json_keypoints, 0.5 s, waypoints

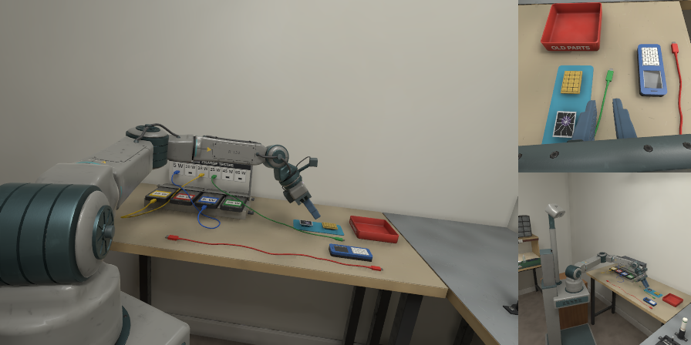R 700 -193 82, 28 -59 -75, -90 -43 0, 21. Base. Camera -110 -335 401, 89 38 -25, 41 -91 9
{"arm": {"points": [666.4, -121.3, 172.6, 718.5, -183.8, 82.0, 681.3, -201.3, 82.1]}, "base": [0.0, 0.0, 0.000]}

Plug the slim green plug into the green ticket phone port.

{"arm": {"points": [709.9, -179.8, 134.5, 741.8, -254.8, 44.0, 701.1, -260.7, 43.9]}, "base": [0.1, 0.0, 0.000]}
